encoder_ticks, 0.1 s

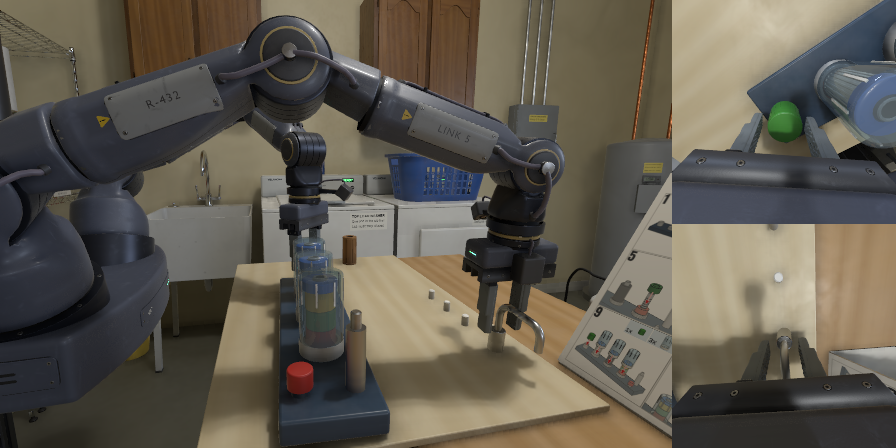R joints -4 69 -31 40 15 71 82, 670 -256 56, 1 9 -100, 100 -7 0, 36. L joints 6 54 43 101 -60 64 -157, 445 38 82, 0 -1 -100, -70 -72 0, 54. Torso joints 571. Base. Camera 315 -646 280, 27 95 -17, 96 -27 0
2004,2836,1692,2508,2223,2860,2977,36,2121,2659,2536,3192,1366,2778,262,54,571,0,0,2048

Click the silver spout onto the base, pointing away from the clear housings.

2004,2836,1692,2511,2223,2855,2976,36,2121,2659,2536,3191,1366,2779,261,54,571,0,0,2048
